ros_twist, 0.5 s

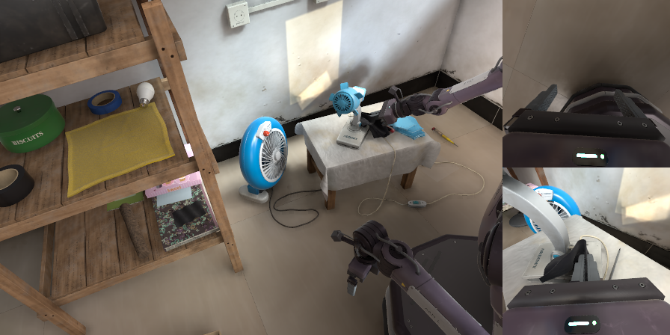R 632 -472 354, 84 22 -50, 26 -97 0, 4. L 322 134 309, 0 0 -100, 0 -100 0, 110. Base. Camera 171 619 1285, 52 -47 -71, -75 -65 -13

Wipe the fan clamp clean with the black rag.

right_twist: {linear: {x: 0.109, y: -0.009, z: -0.001}, angular: {x: 0.00, y: 0.00, z: 0.00}}
right_gripper: {position: 0.001}
left_twist: {linear: {x: 0.000, y: 0.000, z: 0.000}, angular: {x: 0.00, y: 0.00, z: 0.00}}
left_gripper: {position: 0.110}
cmd_vel: {linear: {x: 0.000, y: 0.000}, angular: {z: 0.000}}
